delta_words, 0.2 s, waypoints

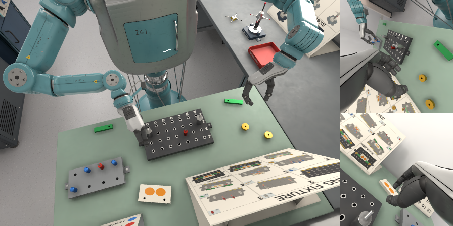R -113 607 248, 21 91 -36, 33 -41 -85, 13, tips 15 27 124, 15 66 126, 6 43 74. L 288 558 374, 16 91 -39, 99 -13 10, 38, tips 15 -20 125, 23 -74 125, 6 -73 125. Base. Camera 719, -4 86 50, 100 4 0

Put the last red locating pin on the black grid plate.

R left 44 near 17 tipnear 2 ccw 7 tipleft 6t500500500i500500500m500500499 L right 0 tipaway 0 open 1t500500500i500500500m500499500
